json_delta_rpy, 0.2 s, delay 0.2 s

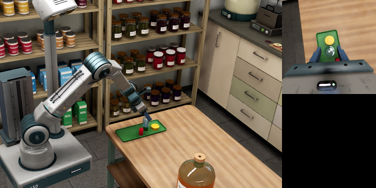R 28 633 945, 12 54 -84, 97 -23 0, 51. Base. Camera 1416 -492 2107, -69 53 -50, 58 81 6

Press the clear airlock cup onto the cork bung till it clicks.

{}
